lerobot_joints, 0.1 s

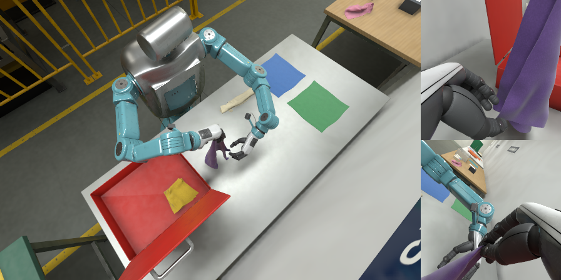R joints 99 30 -48 82 103 -80 -22, 562 -72 329, 7 30 -95, 22 93 31, 0, tips 16 48 123, 23 54 127, 4 44 124. L joints 85 20 -63 64 110 -65 3, 589 -4 136, -49 -51 -71, -73 69 0, 24, tips 15 -28 124, 21 -66 125, 4 -67 125. Torso joints 208. Base. Camera 800 -259 1039, -33 21 -92, 62 78 -4
{"right_j1.pos": 99.4, "right_j2.pos": 29.6, "right_j3.pos": -47.6, "right_j4.pos": 81.9, "right_j5.pos": 103.4, "right_j6.pos": -79.5, "right_j7.pos": -22.5, "right_grip.pos": 0, "right_thumb_x.pos": 15.6, "right_thumb_y.pos": 47.6, "right_thumb_z.pos": 123.4, "right_index_x.pos": 22.6, "right_index_y.pos": 54.0, "right_index_z.pos": 126.6, "right_middle_x.pos": 3.8, "right_middle_y.pos": 43.8, "right_middle_z.pos": 123.8, "left_j1.pos": 84.7, "left_j2.pos": 20.3, "left_j3.pos": -63.1, "left_j4.pos": 63.8, "left_j5.pos": 109.5, "left_j6.pos": -64.6, "left_j7.pos": 3.1, "left_grip.pos": 25, "left_thumb_x.pos": 15.1, "left_thumb_y.pos": -27.5, "left_thumb_z.pos": 124.4, "left_index_x.pos": 21.0, "left_index_y.pos": -65.9, "left_index_z.pos": 125.2, "left_middle_x.pos": 4.2, "left_middle_y.pos": -66.6, "left_middle_z.pos": 125.2, "t1.pos": 207.5, "forward.pos": 0.0, "left.pos": 0.0, "turn_left.pos": 0.0}

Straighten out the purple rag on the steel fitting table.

{"right_j1.pos": 99.4, "right_j2.pos": 29.6, "right_j3.pos": -47.6, "right_j4.pos": 81.9, "right_j5.pos": 103.4, "right_j6.pos": -79.6, "right_j7.pos": -22.6, "right_grip.pos": 0, "right_thumb_x.pos": 18.6, "right_thumb_y.pos": 73.6, "right_thumb_z.pos": 109.6, "right_index_x.pos": 19.1, "right_index_y.pos": 31.0, "right_index_z.pos": 115.9, "right_middle_x.pos": 5.1, "right_middle_y.pos": 37.3, "right_middle_z.pos": 119.5, "left_j1.pos": 83.3, "left_j2.pos": 20.5, "left_j3.pos": -63.7, "left_j4.pos": 66.0, "left_j5.pos": 108.3, "left_j6.pos": -62.6, "left_j7.pos": 4.3, "left_grip.pos": 25, "left_thumb_x.pos": 14.8, "left_thumb_y.pos": -27.2, "left_thumb_z.pos": 124.4, "left_index_x.pos": 21.0, "left_index_y.pos": -65.9, "left_index_z.pos": 125.1, "left_middle_x.pos": 4.2, "left_middle_y.pos": -66.8, "left_middle_z.pos": 125.4, "t1.pos": 207.5, "forward.pos": 0.0, "left.pos": 0.0, "turn_left.pos": 0.0}
